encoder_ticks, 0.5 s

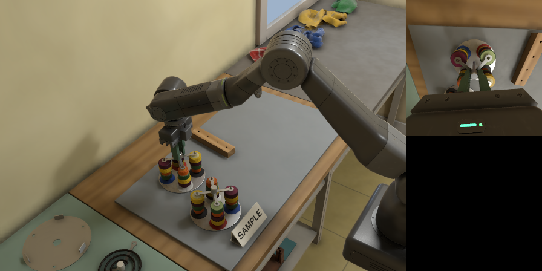R joints -19 57 54 0 68 12, 700 153 107, 1 0 -100, 12 -99 0, 18. Torso joints 449. Base. Camera -3 862 983, 50 -59 -63, -79 -60 -6
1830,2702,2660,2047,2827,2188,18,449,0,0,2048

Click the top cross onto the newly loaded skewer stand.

1831,2700,2661,2051,2830,2186,41,449,0,0,2048
